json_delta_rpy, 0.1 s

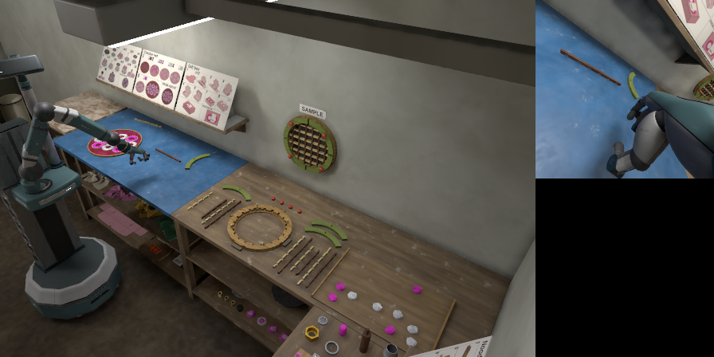R 290 494 101, 0 0 -100, 45 89 0, 30, tips 16 16 107, 16 78 108, 6 44 74. Base. Camera 2056 -613 1393, -48 65 -59, 81 59 -1

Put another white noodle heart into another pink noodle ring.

{"base": {"forward": 29.3, "left": 0.0, "turn_left": 0.0}}
